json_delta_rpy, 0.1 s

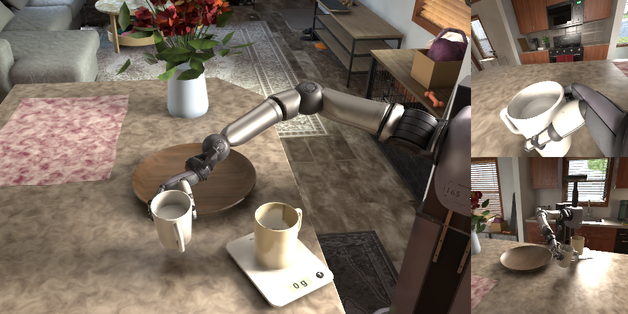R 599 -501 117, 65 52 -55, 62 -78 0, 81, tips 10 -10 103, 18 86 105, 3 81 106, -11 80 102. Camera 1137 114 789, -66 -53 -54, -63 78 1

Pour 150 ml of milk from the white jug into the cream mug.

{"arm": {"position": {"x": -14.1, "y": 0.0, "z": 11.1}, "rotation": {"roll": -0.3, "pitch": 0.8, "yaw": 2.8}, "grip": 0.82, "ring": {"ring_x": 0.1, "ring_y": -1.0, "ring_z": 0.1}}}
